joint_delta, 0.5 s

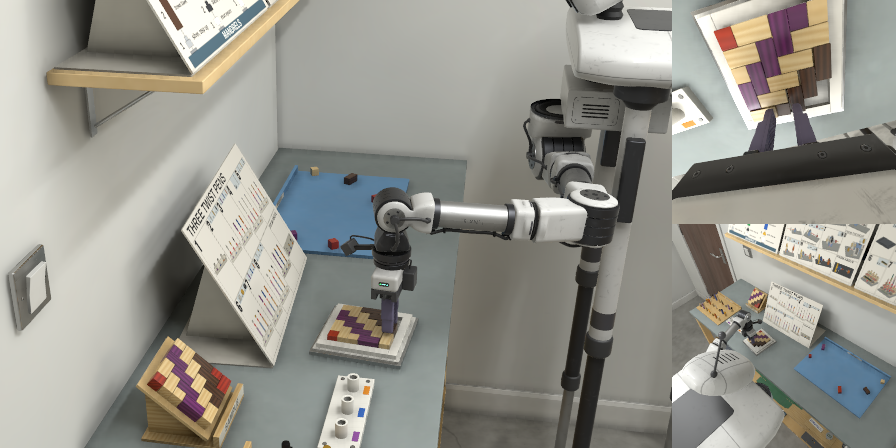R joints -102 92 85 90 88 96 18, 540 467 912, -1 0 -100, -10 -99 0, 25. Torso joints 605. Base. Camera 394 1886 1780, 16 -89 -43, -98 -18 1

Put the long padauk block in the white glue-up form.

R494508488625477504326505
